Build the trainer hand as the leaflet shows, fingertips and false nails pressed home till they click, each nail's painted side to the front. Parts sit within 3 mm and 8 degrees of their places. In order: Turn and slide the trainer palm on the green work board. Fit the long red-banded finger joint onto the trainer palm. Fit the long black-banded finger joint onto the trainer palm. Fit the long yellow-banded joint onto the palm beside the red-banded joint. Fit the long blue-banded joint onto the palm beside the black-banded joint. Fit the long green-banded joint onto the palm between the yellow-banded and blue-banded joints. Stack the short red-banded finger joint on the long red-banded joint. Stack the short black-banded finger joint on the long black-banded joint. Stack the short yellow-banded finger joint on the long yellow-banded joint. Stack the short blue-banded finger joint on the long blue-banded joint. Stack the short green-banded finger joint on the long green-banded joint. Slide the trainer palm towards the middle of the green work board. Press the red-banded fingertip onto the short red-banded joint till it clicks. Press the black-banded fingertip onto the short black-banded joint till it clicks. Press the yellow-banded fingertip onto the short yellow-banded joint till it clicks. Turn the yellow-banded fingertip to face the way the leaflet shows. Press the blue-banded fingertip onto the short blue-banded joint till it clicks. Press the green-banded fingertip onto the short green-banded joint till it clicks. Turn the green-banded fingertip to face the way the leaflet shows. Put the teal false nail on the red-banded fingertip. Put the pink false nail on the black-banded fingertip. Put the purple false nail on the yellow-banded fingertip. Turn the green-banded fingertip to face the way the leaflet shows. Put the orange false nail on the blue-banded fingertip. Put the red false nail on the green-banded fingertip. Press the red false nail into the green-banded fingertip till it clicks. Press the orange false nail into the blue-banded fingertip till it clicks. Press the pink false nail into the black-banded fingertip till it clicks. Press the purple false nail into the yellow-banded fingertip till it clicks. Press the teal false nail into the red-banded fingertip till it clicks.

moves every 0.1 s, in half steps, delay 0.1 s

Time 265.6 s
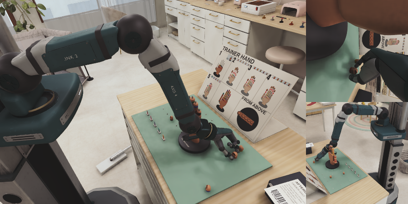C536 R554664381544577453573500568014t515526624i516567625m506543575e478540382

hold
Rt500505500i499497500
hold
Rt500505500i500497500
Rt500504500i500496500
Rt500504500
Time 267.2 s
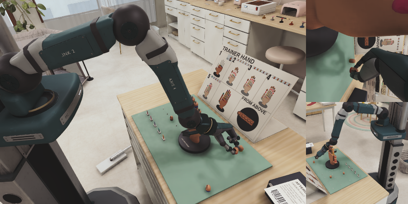C536 R554652381544576453573499568004t515534624i515563625m506544568e475530382

R485390513m500500497
R476394522500496502500
R465398531500494502500m500500497
R455406538500492500500
R446414547500490500500
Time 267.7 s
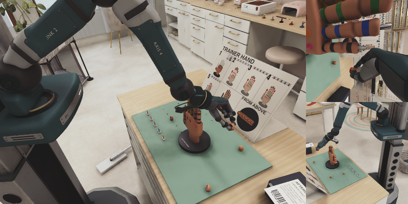C536 R547626388546576455570499571005t515533624i515562625m506544564e463505385

R441424555500488502500m500501498
R435430560500486502500
R433436564500484500500
R430440567500484500500
R431446564500484502500
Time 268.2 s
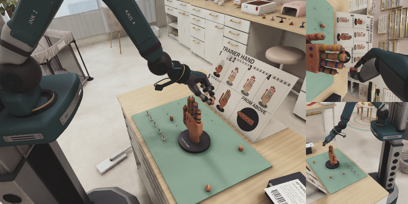C536 R530607403552576461561499580005t515533624i515562625m506545562e446488390

R435454562500484502500
R444468553500486502500
R459484540500490500500
R469506531500492500500
R471528531500492500500
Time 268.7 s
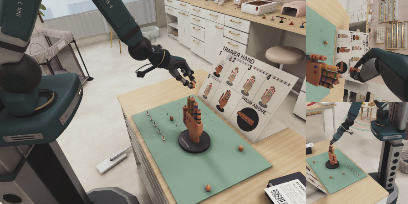C536 R518601415556576467551500586005t515533624i515562625m506545562e435482392

R472554529500492502500
R480580522
R489588511500496500500
R496576504
R498550502
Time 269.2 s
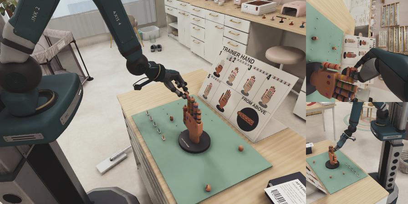C536 R514619420557576469548500588005t515533624i515562625m506545562e447492399

hold
hold
hold
R498500500
hold
R500500500
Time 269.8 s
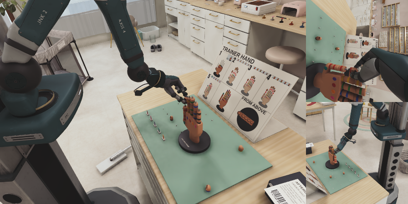C536 R513622420557576469547500588005t515533624i515562625m506545562e449494400

R500504500t502516494i503484494m500500501
R498510500t503525490i505475490
R496514500t503526489i505474489
R498516500t503527489
R500514500
hold
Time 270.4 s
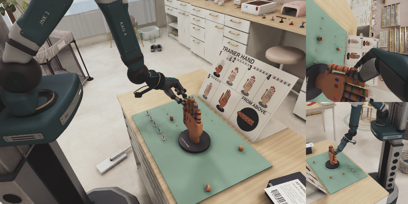C536 R513624420557576470547500588004t514534624i515561625m506545563e452497401

hold
hold
R500508500
R500514500
R500518500
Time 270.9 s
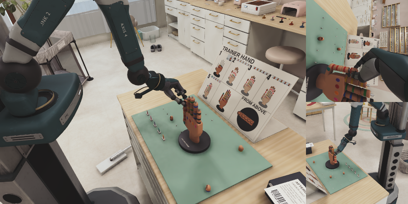C536 R513625420557576470547500588004t513534624i515561625m506545563e452497401

R502520500t508527489
hold
hold
hold
R502502498503504506500t508525490i504477491
